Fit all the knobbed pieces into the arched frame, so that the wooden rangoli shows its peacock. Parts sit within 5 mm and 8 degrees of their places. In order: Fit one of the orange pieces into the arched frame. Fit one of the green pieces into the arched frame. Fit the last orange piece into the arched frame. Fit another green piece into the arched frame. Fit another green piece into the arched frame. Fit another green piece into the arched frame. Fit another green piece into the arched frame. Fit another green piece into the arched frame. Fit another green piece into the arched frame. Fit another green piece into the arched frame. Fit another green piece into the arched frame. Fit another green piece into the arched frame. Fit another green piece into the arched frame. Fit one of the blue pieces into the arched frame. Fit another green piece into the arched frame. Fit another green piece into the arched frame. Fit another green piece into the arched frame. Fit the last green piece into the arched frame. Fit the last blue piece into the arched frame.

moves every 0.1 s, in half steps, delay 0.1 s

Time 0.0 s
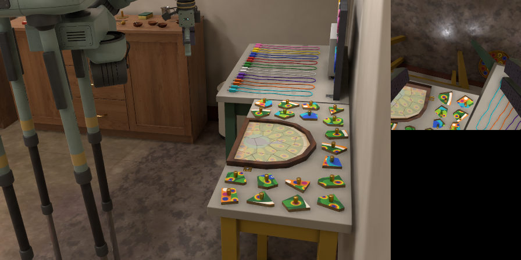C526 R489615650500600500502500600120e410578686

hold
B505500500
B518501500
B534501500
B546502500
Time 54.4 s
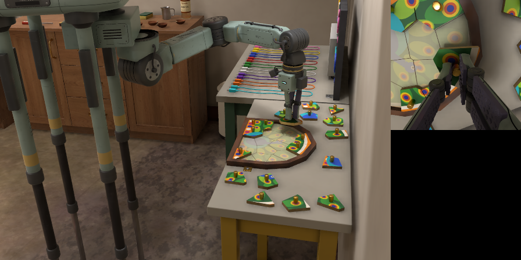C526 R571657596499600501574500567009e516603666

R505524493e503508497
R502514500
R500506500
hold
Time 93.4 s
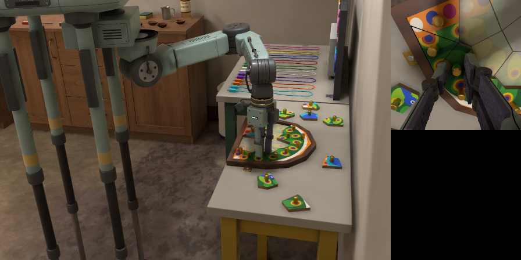C526 R542665554500600500559500581024e532604644

hold
R500488500
R500466500e498478498
R500458490e502472489
R500466471500498500500e510480473
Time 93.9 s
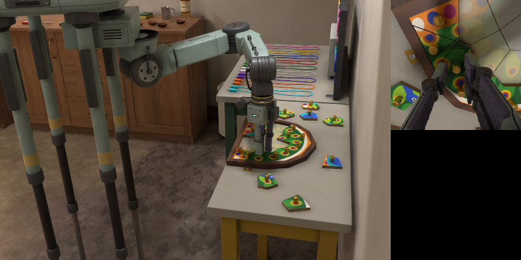C526 R542662554500600500559500581024e532602644

R499484441500494502500e523488441
R499494408500492500500e533492410
R497502388500492500500e534494390
R495510390500492500500e527500393
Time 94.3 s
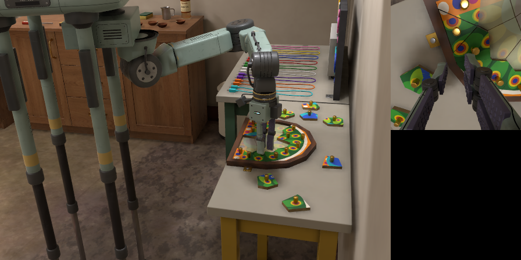C526 R542658542500600500556500583024e536599632

R496516413498494500500e517506414
R499518441498496498500
R500516471
hold
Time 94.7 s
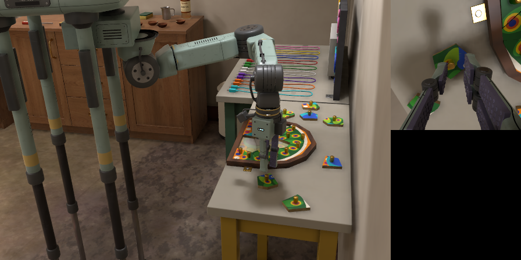C526 R541660524500600501552500585024e540600614

R500502498
hold
hold
R500514502
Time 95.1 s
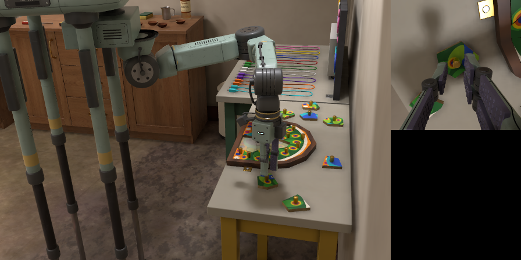C526 R541661522500600500552500585024e540600613

R500528502
R500532500
R500526500
R500512500
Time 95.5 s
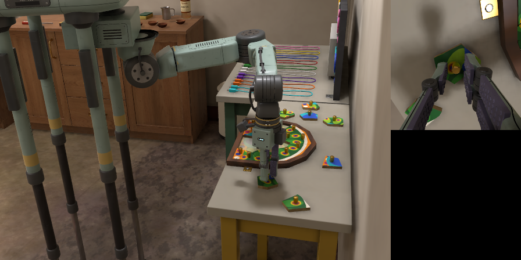C526 R541667522500600500552500585024e541603613

hold
hold
R500500500500500500476
hold
hold
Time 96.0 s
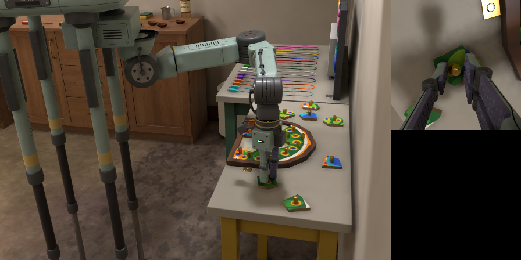C526 R541668522500600500552500585020e541604613

hold
hold
hold
R500486500
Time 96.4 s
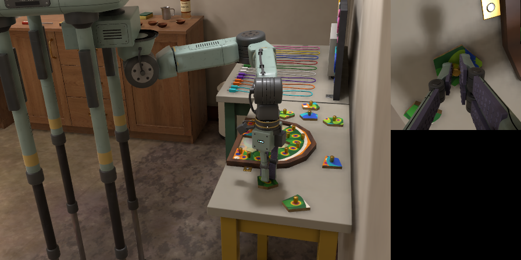C526 R541668522500600500552500585010e541604613

R500462502500498500500
R506448519500494500500e494468518
R515452546500486500500
R526466578500476502500
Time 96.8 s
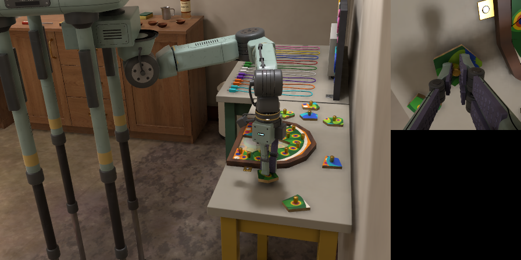C526 R541661524500600500550500586009e540600614

R537484606500466502500e476492600
R543496626500460500500e465494615
R542500630502460500500e458500612
R541502624502460502500e455500599
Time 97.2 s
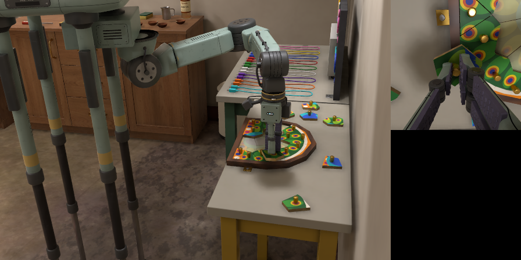C526 R548657545500600499529501596009e535598635

R539502618500462502500e450500594
R531508591500472500500e460502567
R520520559502482500500
R511528528502490500500
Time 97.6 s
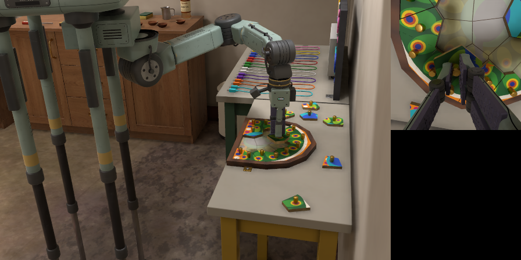C526 R556657569500600499503501600009e525599654

R504524509
R500514502
hold
hold
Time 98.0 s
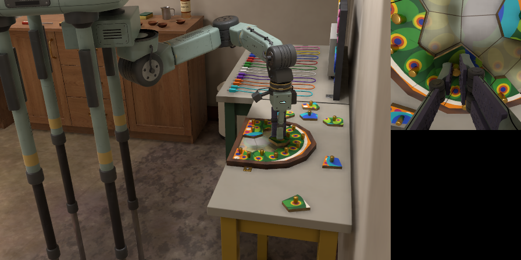C526 R558662573500600500499500600009e524601657

R500500500
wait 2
R500504500500502500500
R500506500
R500508498
R500510498
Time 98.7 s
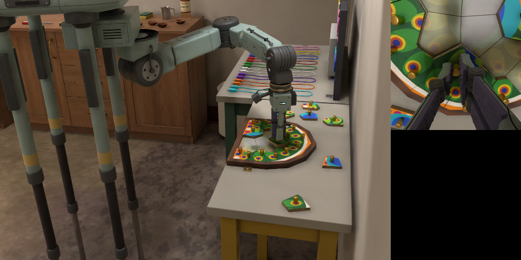C526 R558663573500600500500500600009e524601657

R502510500
R502508500
R502506500
R502504498
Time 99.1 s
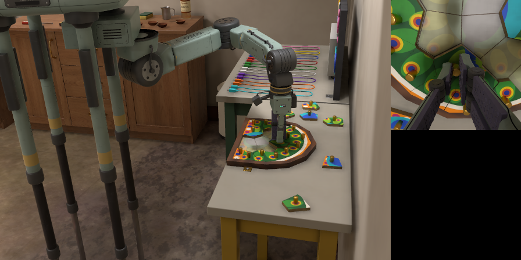C526 R558665572500600500500500600009e524603656

R502502500
hold
hold
hold
R500500500500500500514
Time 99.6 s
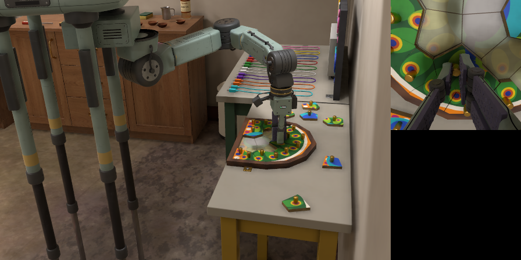C526 R558666572500600500500500600009e524603656

hold
hold
hold
hold
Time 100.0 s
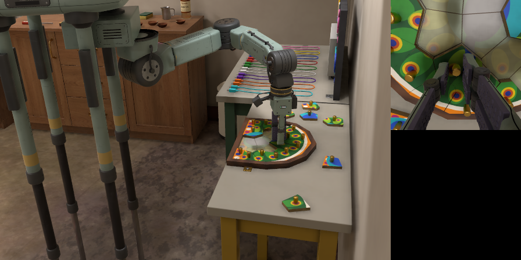C526 R558666572500600500500500600023e524603656

hold
R500488500
R500466500
R506456492e502474491
R520466481e513476475
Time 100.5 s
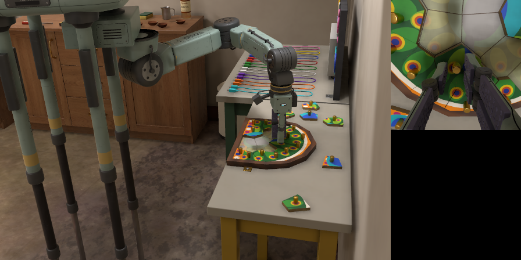C526 R558662572500600500500500600024e524602656

R542482462
R569494441500502500500
R586500427
R591502422e547504399
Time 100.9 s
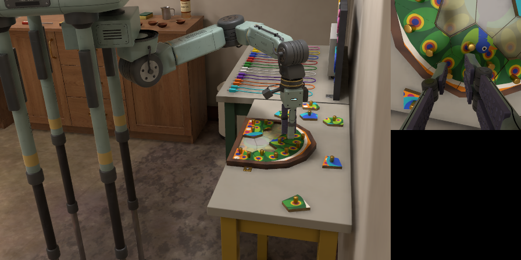C526 R567657565500600500500500600024e530599647

R589504424e538500399
R582508430500502498500
R569516441
R543520463
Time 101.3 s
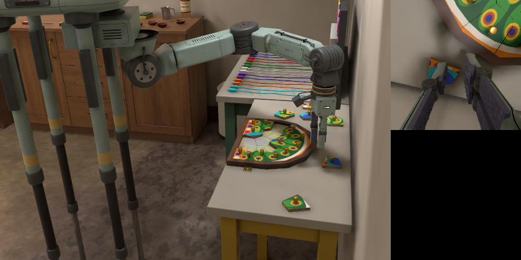C526 R585658549499600500501500600024e538600625

R522516481
hold
hold
R500500502
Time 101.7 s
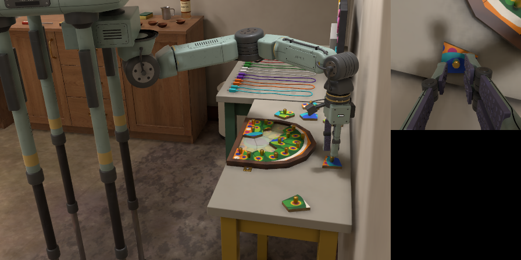C526 R591661543499600500502500600024e540603617

hold
R500508500
R500522500
R500532500
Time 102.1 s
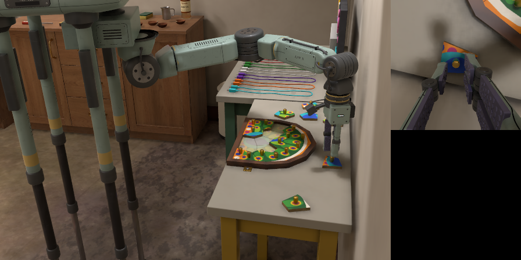C526 R591662543500600500502500600024e540603618

R500530500
R500520500
hold
hold
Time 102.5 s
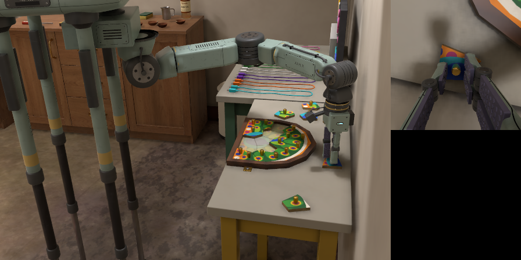C526 R591667543500600500502500600024e540606618

hold
R500500500500500500476
hold
hold
hold
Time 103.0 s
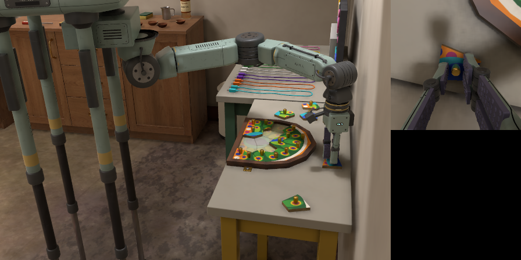C526 R591668543500600500502500600017e540606618

hold
hold
R500486500
R498462500e497474503
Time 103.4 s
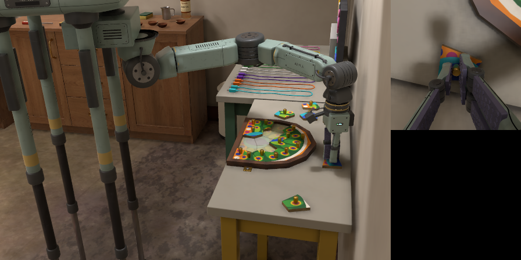C526 R591668543500600500502500600010e540606618

R484448510
R461452525500498500500
R431466547500496500500
R404484563500494502500e469482597
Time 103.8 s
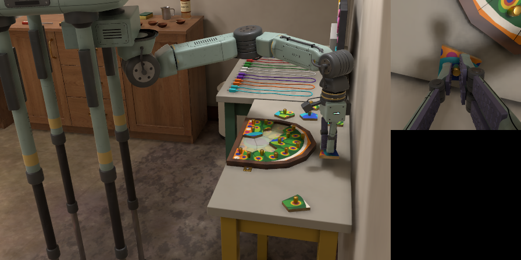C526 R588659546501600500501500600010e539601622

R389496573500492502500e460482604
R384500576500492502500e452490605
R384500576501492504500e449494598
R381502579501492504500e442498595
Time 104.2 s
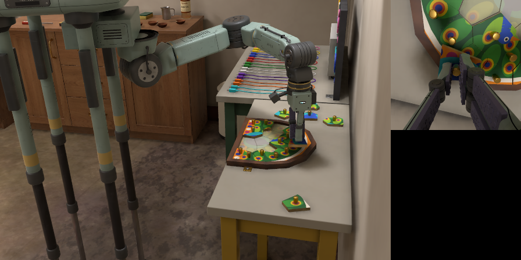C526 R566657560502600500496500600010e531598644

R386500573501492504500e440496586
R392502568501492504500e438496578
R416510554500494502500e446500562
R445522537
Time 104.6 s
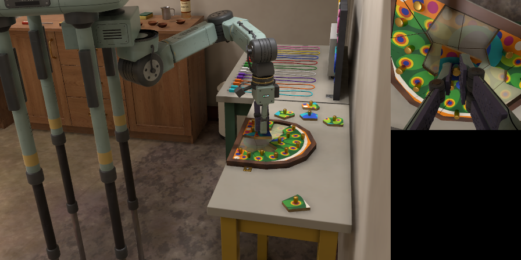C526 R542657575501600500490500600010e518597663

R471526519
R489524507
R498516500
hold
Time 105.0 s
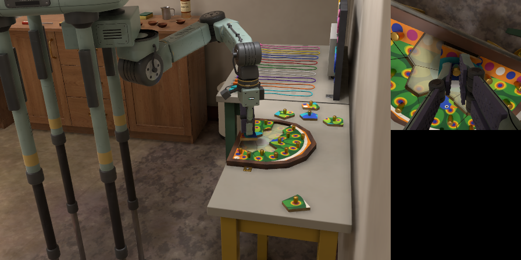C526 R534661581500600500489500599010e513599669

hold
R500500500
hold
R500502500
R500504498
R500506498500502500500
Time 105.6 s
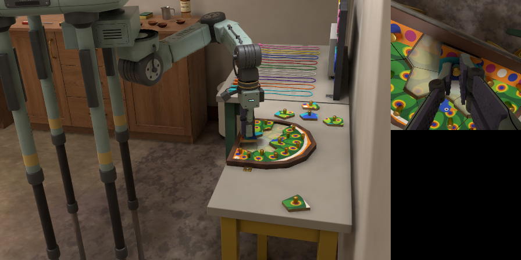C526 R534662580500600500489500599010e513600668

R500508500
R498510500
R498508502
R499508504
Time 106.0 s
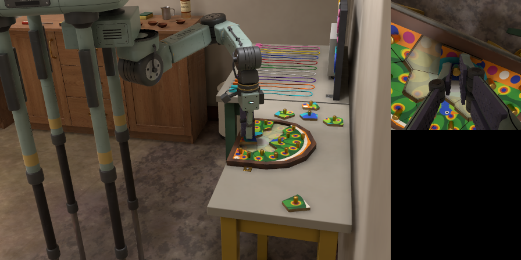C526 R534664580500600500490500600010e514600668

R499508504
R498506502
hold
hold
R500500500500500500514
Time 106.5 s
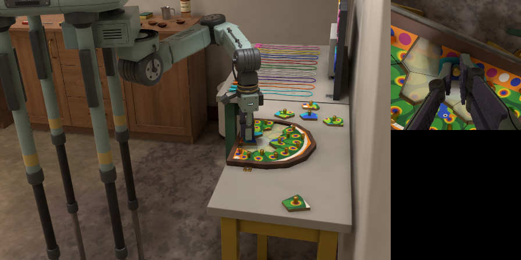C526 R534666581500600500490500600010e513601669

hold
hold
hold
hold
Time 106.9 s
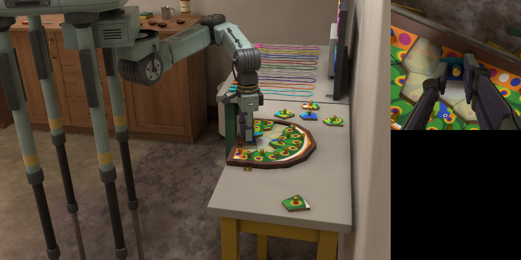C526 R534666581500600500490500600024e513601669

hold
R500488500
R500466500
R508456508
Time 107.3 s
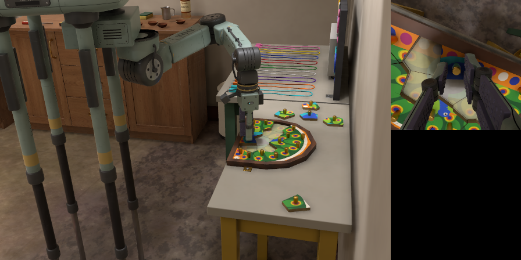C526 R534664581500600500490500600024e513601669

R522466524
R545482545e474492520
R571494570
R590500590
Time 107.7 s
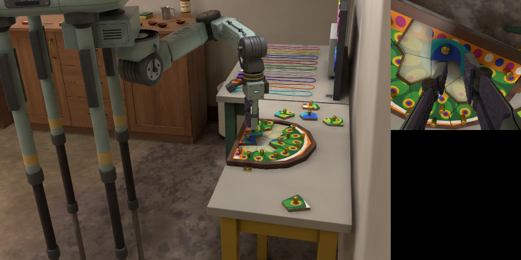C526 R541658588500600500490500600024e510598671

R594500595
R597500599e481508515
R599502598e488502509
R599502598
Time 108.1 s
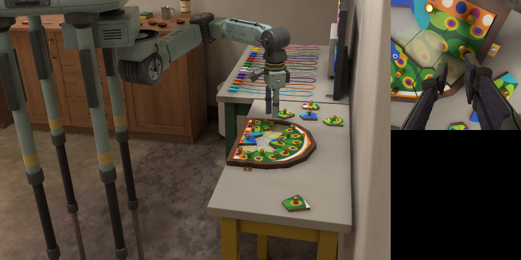C526 R564658611499600499490501600024e503601677

R598500596502502498500
R598500596
R599500598e525498482
R598504595
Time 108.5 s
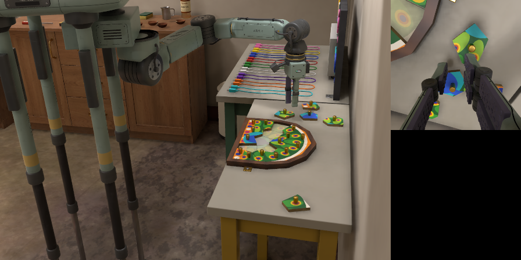C526 R581657629499600499491501600024e504603677

R590510586
R569516566
R545520543
R525516521
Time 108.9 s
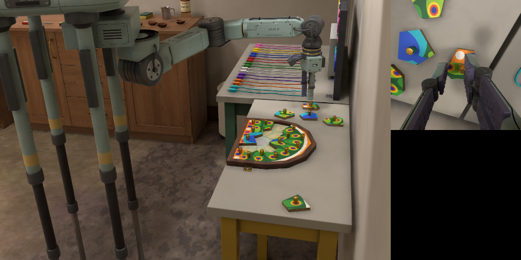C526 R598660645499600499491501600024e511605671

R512508506
R502502502
hold
R500500500
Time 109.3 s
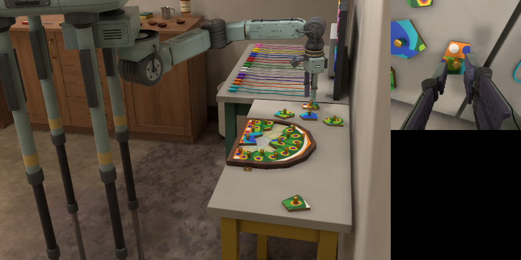C526 R600661647500600500491500600024e513606670

R502508500
R502522500
R500530498e502506500
R500528498e502504500
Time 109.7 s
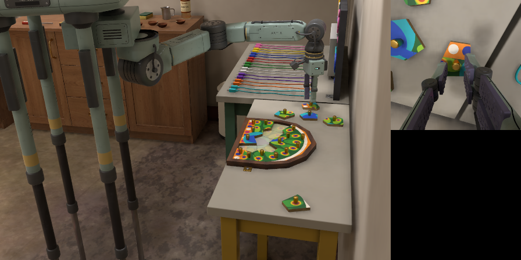C526 R600664647500600500491500600024e513607670

R500518500e498508502
hold
hold
hold
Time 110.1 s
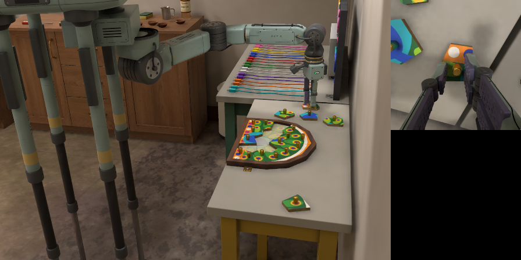C526 R600667647500600500491500600024e513608670

hold
R500500500500502500476
hold
hold
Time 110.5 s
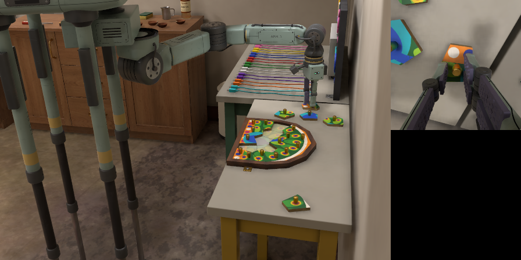C526 R600668647500600500492500600020e513608670

hold
hold
hold
R498486500
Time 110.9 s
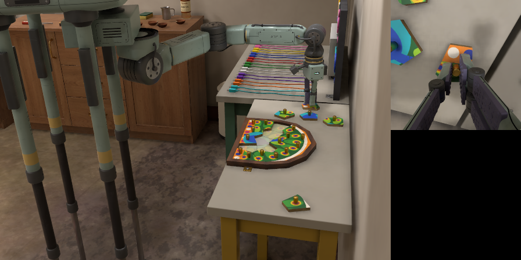C526 R600668647500600500492500600010e513608670

R498462498
R489448486
R472452465500502500500
R452468441500504502500e479478515
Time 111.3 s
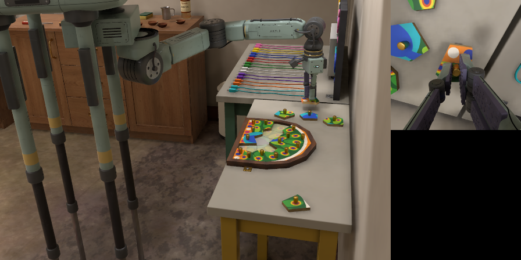C526 R598660645501600500492500600010e512606671

R433484421500506502500e477484518
R421494407500508502500e477492518
R418500404498508502500e481496515
R416500400498508502500
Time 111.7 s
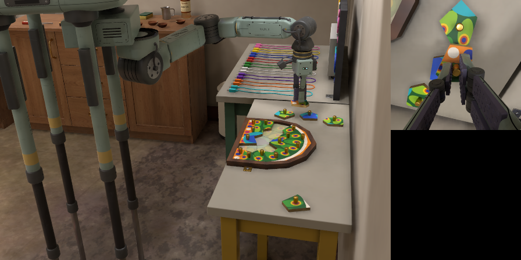C526 R584657628501600501497499600010e507602674

R416502400498508502500
R418502402498508500500e503500497
R418502400498508500500e510496491
R416500400498508502500e521496483
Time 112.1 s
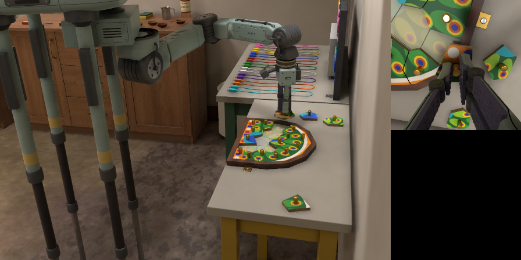C526 R567657608501600501502499600010e506602675

R416500400498508502500e528496477
R416500400498508502500e534492470
R418500400498508502500e542492460
R421500405498508502500e545488453
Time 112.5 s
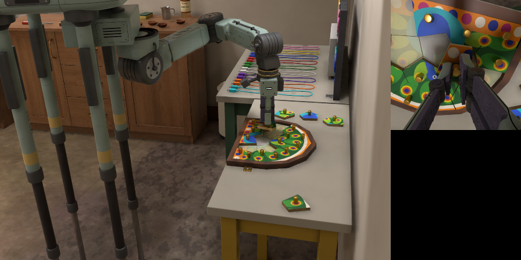C526 R549657587500600501508499600010e511600670

R427502414498508500500
R441508431498506500500
R463520455
R482524475498502502500
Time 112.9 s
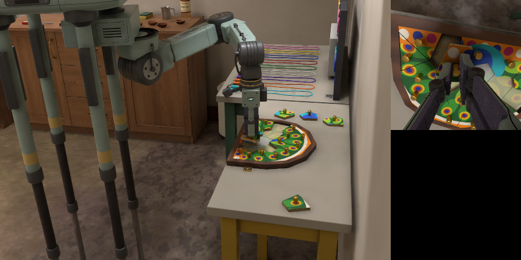C526 R535658571501600501513499599010e520598661

R493522489
R500514498
hold
hold
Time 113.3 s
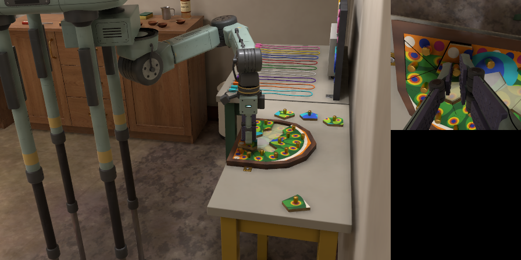C526 R533662569500600500513500599010e523601658

R500500500
hold
R500502500
R500504500
R500506500
R500508500
R498510500
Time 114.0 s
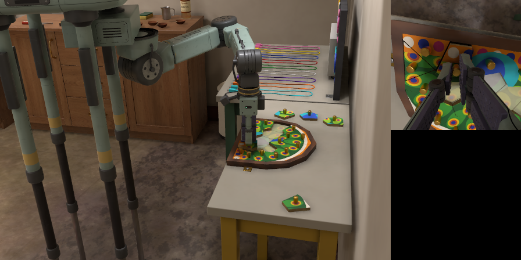C526 R533663569500600500513500599010e523601658

R498508500
R498508500
R498508500
hold
